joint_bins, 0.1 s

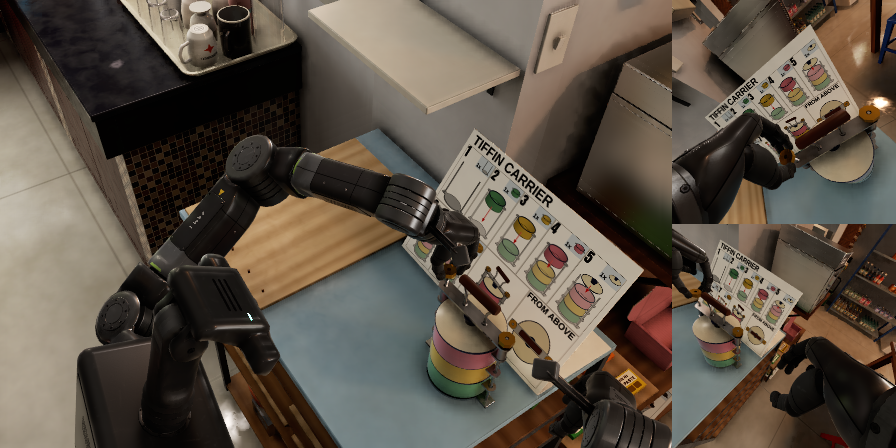R joints 117 46 -57 79 -84 92 -160, 585 -228 256, -11 27 -96, 92 39 0, 35, tips 15 22 124, 23 72 125, 6 71 125, -10 40 66, -22 39 59. L joints 134 23 -84 85 80 -96 69, 593 73 230, -1 -1 -100, -99 -16 1, 18, tips 14 -29 124, 24 -61 126, 6 -64 126, -10 -43 56, -22 -42 51. Torso joints 117. Base. Camera 111 -484 1088, 30 62 -73, 90 -43 1

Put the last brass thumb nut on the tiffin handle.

128 128 128 128 128 128 128 92 128 128 128 128 128 128 128 128 128 128 128 128 128 128 128 126 129 127 130 127 129 129 9 128 128 128 128 128 128 128 128 128 128 128 128 128 128 128 128 128 128 128
